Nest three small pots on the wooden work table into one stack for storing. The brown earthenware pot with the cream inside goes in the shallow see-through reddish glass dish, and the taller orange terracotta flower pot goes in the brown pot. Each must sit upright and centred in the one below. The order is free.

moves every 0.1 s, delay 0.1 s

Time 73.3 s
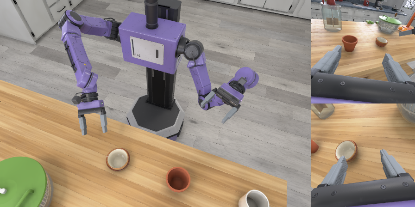C553 R436691355513561422401515495076e399643475 L555675364430524432430498571094e574738429

R488494526 Le527495511
R496499510501499501500 L500502496502497499500e535494517
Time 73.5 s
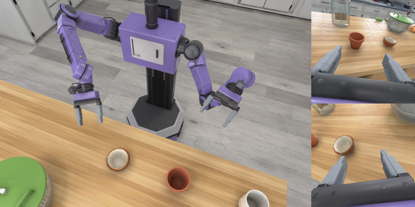C553 R431689364514560422401513492076e393640484 L555677359438530427423496564094e576737429

Le537493520
Le538490522
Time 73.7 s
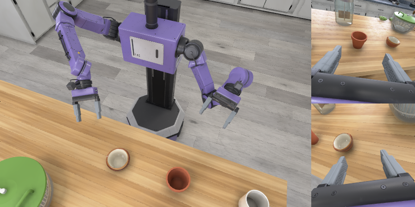C553 R430688366514561422401512491076e392640486 L555677358441532426421496561094e581737432

L500500501e538489523
Le538486523
